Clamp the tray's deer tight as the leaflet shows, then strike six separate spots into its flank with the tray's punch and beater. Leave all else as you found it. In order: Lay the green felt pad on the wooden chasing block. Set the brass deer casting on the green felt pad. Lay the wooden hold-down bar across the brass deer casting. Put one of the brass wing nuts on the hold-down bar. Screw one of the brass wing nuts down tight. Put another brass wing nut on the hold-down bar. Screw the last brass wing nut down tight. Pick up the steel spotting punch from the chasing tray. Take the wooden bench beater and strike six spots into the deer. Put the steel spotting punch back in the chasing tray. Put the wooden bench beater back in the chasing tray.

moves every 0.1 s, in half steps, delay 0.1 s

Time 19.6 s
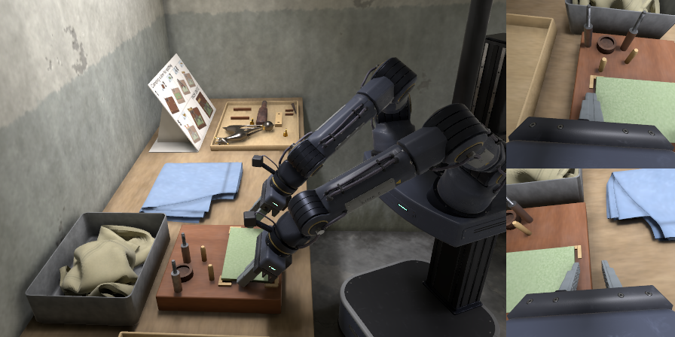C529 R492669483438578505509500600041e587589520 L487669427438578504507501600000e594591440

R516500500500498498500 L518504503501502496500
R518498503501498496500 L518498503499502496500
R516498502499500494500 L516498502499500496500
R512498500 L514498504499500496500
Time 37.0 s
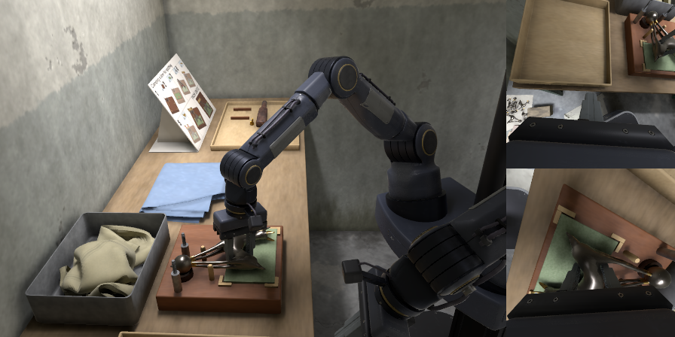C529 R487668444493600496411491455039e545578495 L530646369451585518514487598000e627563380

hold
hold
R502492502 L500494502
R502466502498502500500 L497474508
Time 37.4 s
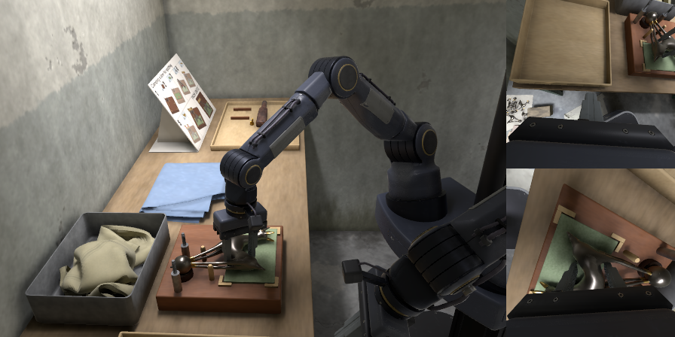C529 R487667444493600496411492455050e545578495 L530646369451585518514487598000e627563380

R505438505498504500500 L487456518502496500500
R514422512495514503500 L468458542510484497500
R522424517491530507500 L453474560519470493538
R525444520486548510500 L450488564528458490500
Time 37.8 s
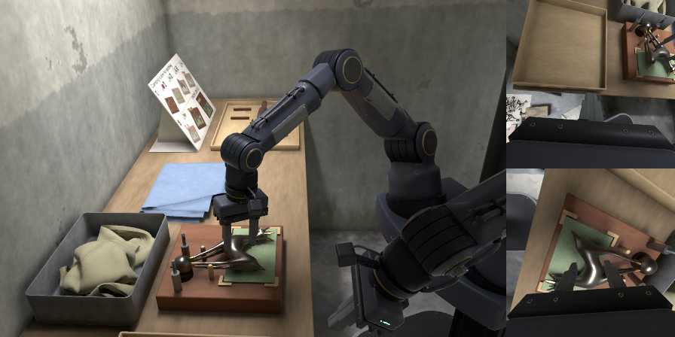C529 R489654446490599493408489463050e552570500 L525638375451585519505481598000e624562382

R527462520482560512500 L453492558536448491500
R531472521478564511500 L456496554538444489500
R531474521474566510500 L458496553538444487500
R531478523473564506500 L458498553538446487500
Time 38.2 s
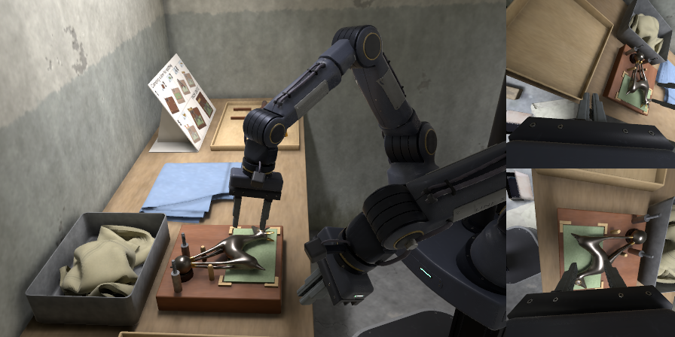C529 R494647450478597486403479508050e564560507 L514637387450584522467459585019e616562385

R535480523473564504500 L458498553540444488500
R535482525471564502500 L458500553538444487500
R537484526469564502500 L460502553538446485500
R537486526470562500500 L458502553538446485500
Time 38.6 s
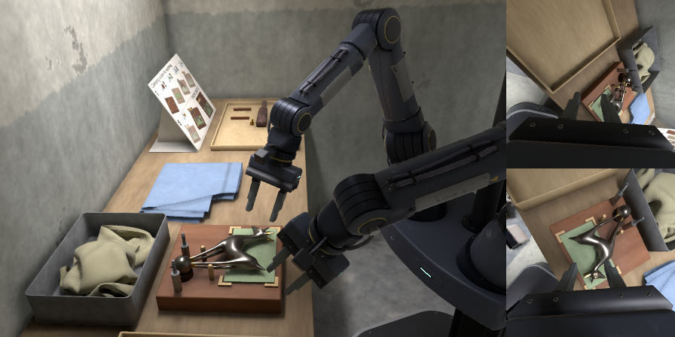C529 R501643455466592479420483557050e576554514 L505638398449582525433444549038e608563389

R537488524468560497500 L458502551538448485500
R539490526466562495500 L458504553541446484500
R540494528466560495500e551488528 L458506553541446484500
R544498529472548496500 L458506553541446484500
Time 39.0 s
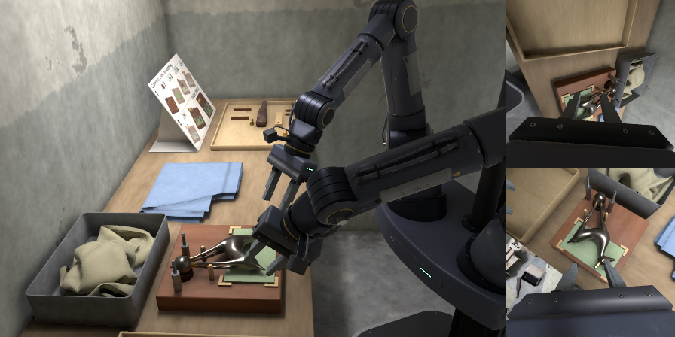C529 R509640460457587475454502589050e587551521 L496639409449581529416446502038e598564395

R546508529480532497500 L458506553541448482500
R531524521490516497500 L458508553539448481500
R517534510 L458510553539448479500
R506524503 L459512549541450480500
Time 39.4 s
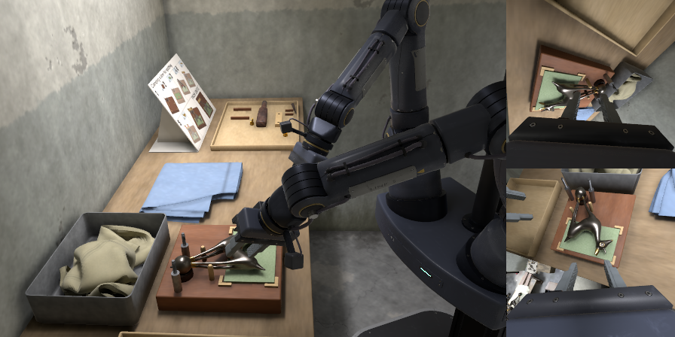C529 R517644465454585474473515595050e591550524 L486641421448579532418465454038e589567403

L460514551539450481500
L455520558537454481500
L455526558531462484500
L465536543518478490500
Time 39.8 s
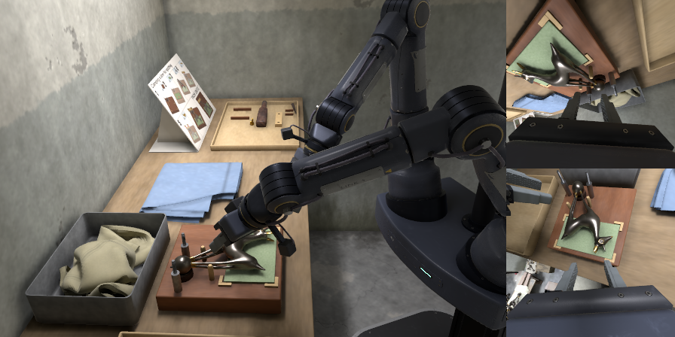C529 R517646465454585474473515595050e591550524 L476645432448577536437494423038e579573411

L478534529507490497500
L490520515
hold
hold
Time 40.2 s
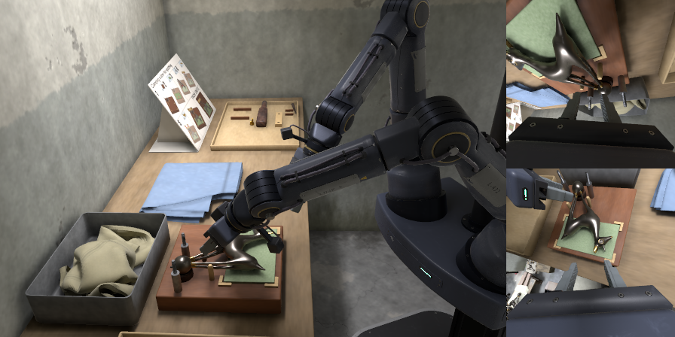C529 R517646465454585474473515595050e591550524 L472651438448577536443500418038e576576413

hold
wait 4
R502500498 B500500499
B500497495
B500493486
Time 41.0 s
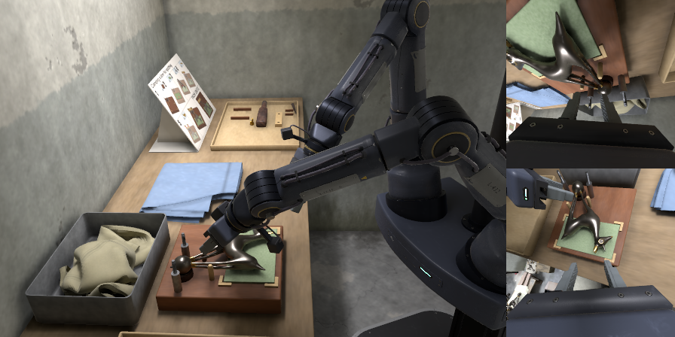C529 R517646466454585474473514595050e591550524 L472651439448577537442500418038e575576414

B500488476
B500484467
B500479459
B500475451
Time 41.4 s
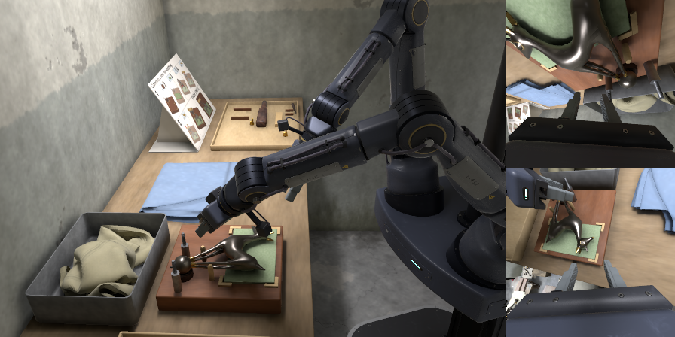C529 R514646483452585479482514597050e594550534 L467651460451577542435500424038e567576426

B500471443
R504498503 B499468435
B499466431
B499463426
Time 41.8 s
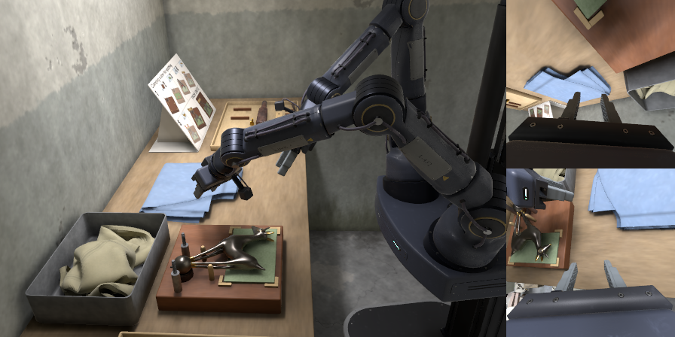C529 R514646518449585488501515599050e602550554 L463651505460577550422500438038e556576452

B499461421
L502498502 B498460420
B498460420
B498460419
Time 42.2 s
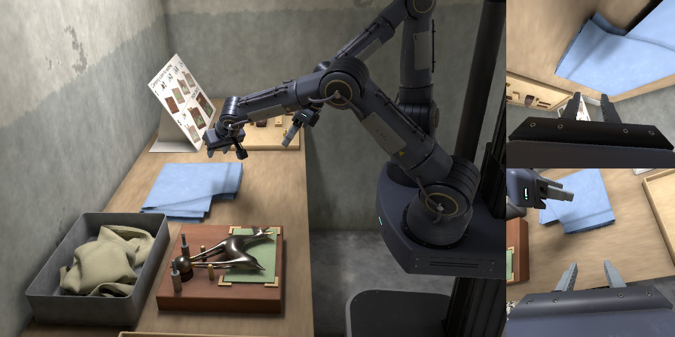C529 R523646562447585500524515596050e617550576 L470651561473577558409500458038e548576488

B499460417
B499462422
L501498496502500500500 B499462423
B499464428
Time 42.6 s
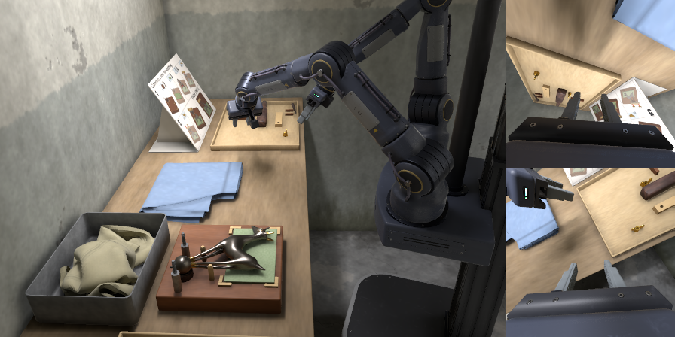C529 R542646603449585513546515587050e636550593 L491651615488577563402500481038e549576525

B499467435
B499470441
B500473447
B500478456
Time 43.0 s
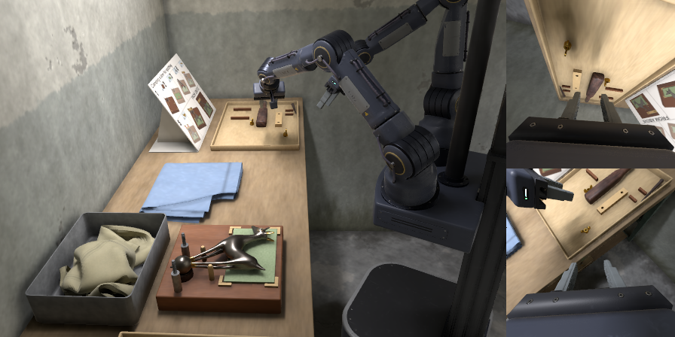C529 R563646630452585522561515578050e654550604 L515651651499577564400500499038e555576552

B500483464
B500487474
B500492483
hold
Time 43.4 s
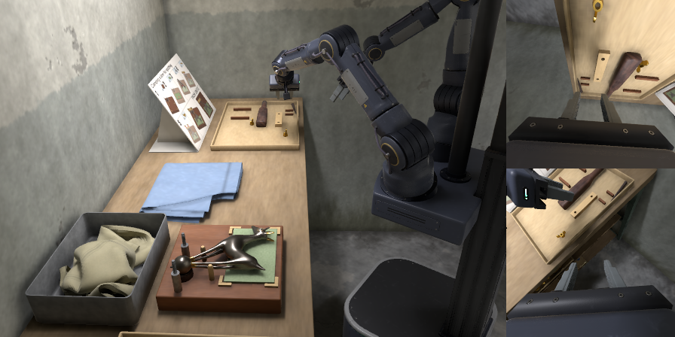C529 R574646641454585526567515572050e663550607 L528651666504577564400500507038e560576564

hold
hold
hold
hold
L485498504
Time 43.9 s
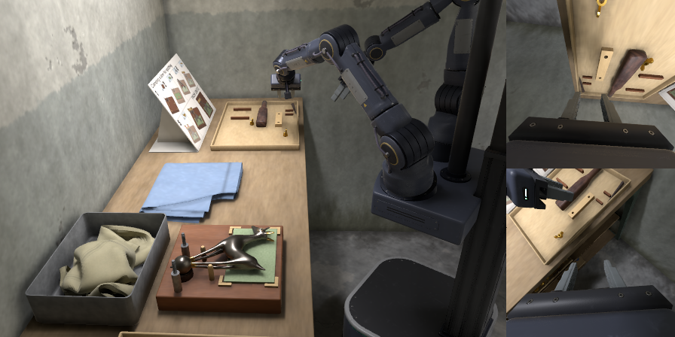C529 R574646641454585526568515572050e663550607 L528651666505577564400500507038e560576564

L466504509
L451530517500498500500
L448552523500496500500
L463560521
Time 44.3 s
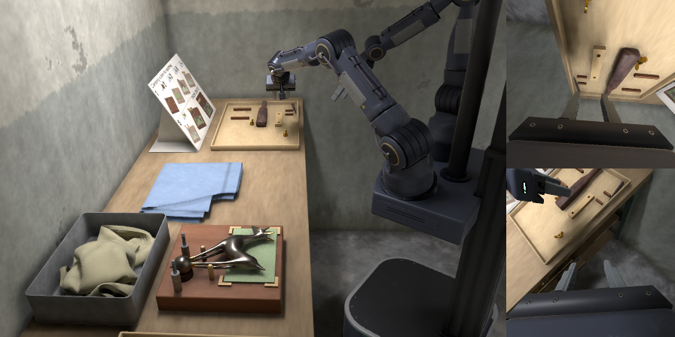C529 R574646641454585526568515572050e663550607 L520655669504577564400500506038e555585569

L484550514
L497528506
hold
hold
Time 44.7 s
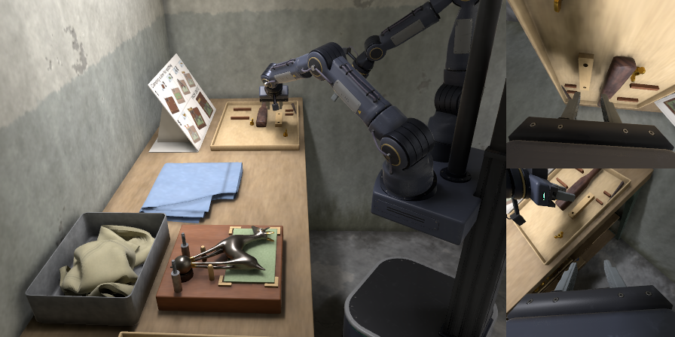C529 R574646641454585526568515572050e663550607 L516664672504577564400500506038e553590572

L500498498
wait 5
L502498500
hold
L502498498
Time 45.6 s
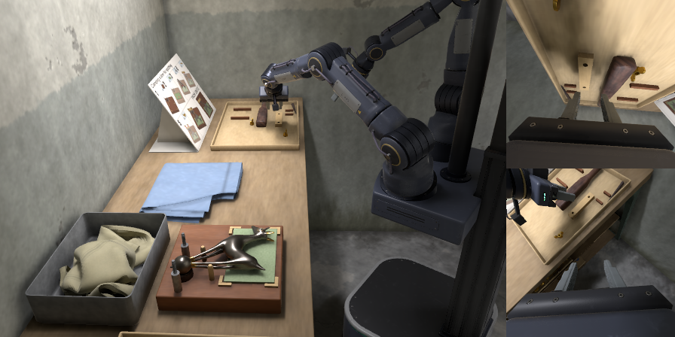C529 R574646641454585526568515572050e663550607 L516664672503577564400500506038e553590572

hold
L502498498
L504500501
L515514508
L524532514500502500500
L522548517
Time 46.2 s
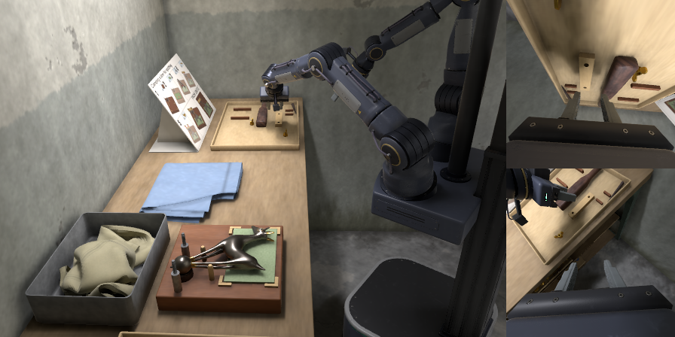C529 R574646641454585526568515572050e663550607 L518666673504577564400500506038e553592574

L512554516502502500500
L506550511
L503536507
L501518504
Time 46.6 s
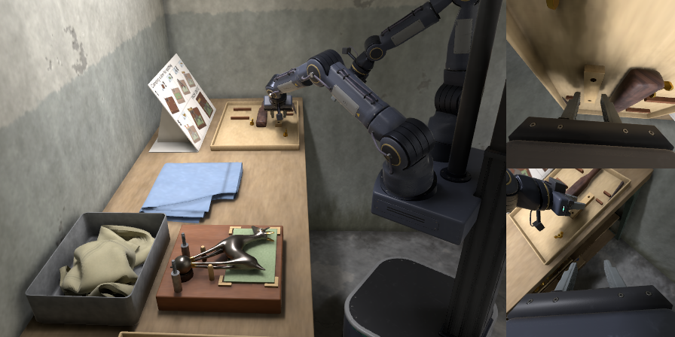C529 R574646641454585526568515572050e663550607 L521677677505576564400500507038e552598577

L500504500
hold
L500498498500500500462
L500498498
hold
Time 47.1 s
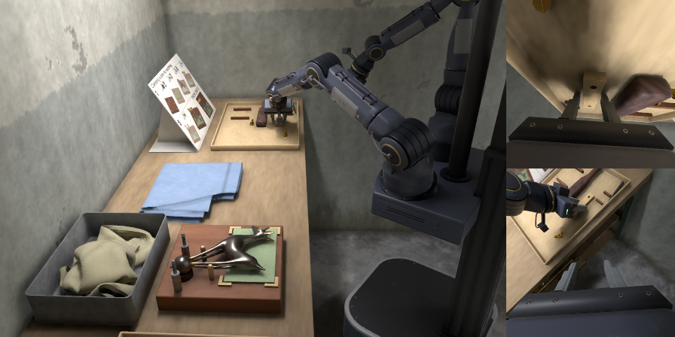C529 R574646641454585526568515572050e663550607 L521679677505576564400500507037e552599577

hold
hold
hold
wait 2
L500468498
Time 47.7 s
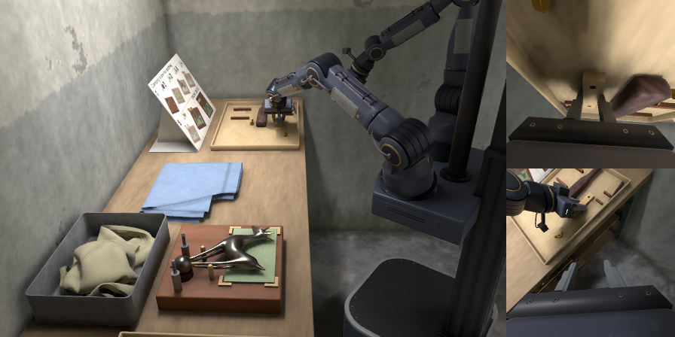C529 R574646641454585526568515572050e663550607 L521679677505576564400500507027e552599577

L499434492
L490410468
L480408441
L470416417
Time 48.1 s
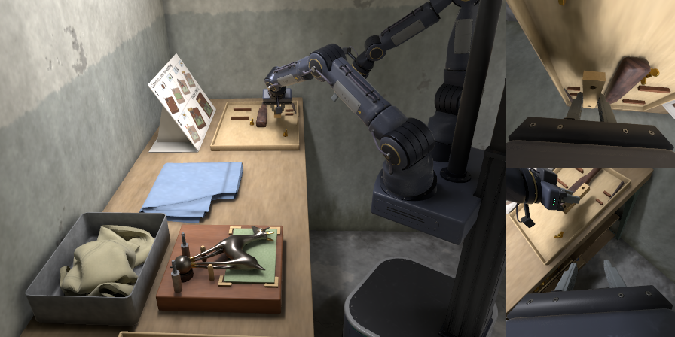C529 R575646641454585526568515572050e663550607 L518662671504576565400500507027e553588570

L464432400
L459446389
L458452383
L458460385
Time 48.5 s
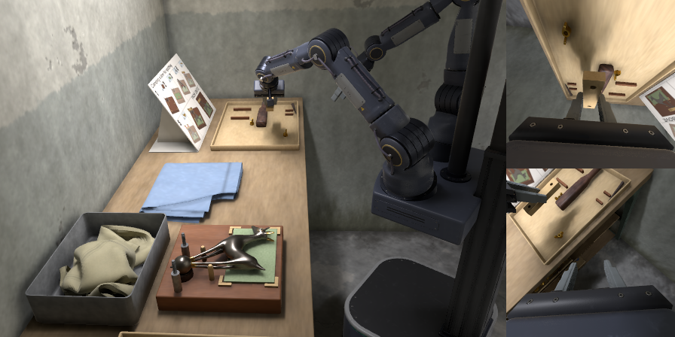C529 R574646641454585526568515572050e663550607 L510650648504576565400500507027e551575552

L457464381
L457470381
L457472379
L457476379
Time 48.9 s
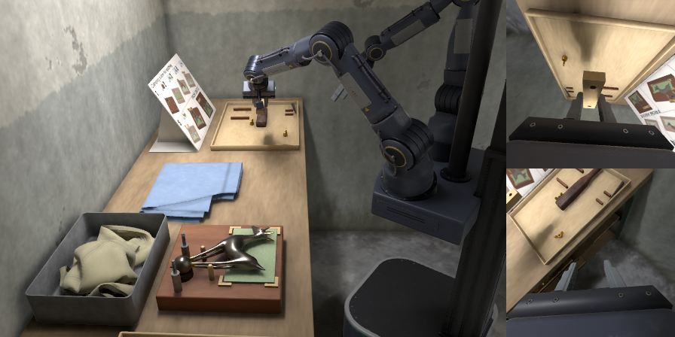C529 R574646641454585526568515572050e663550607 L500643622504576565400500507027e550568534

L457478381
L455480380
L455482378
L457486381
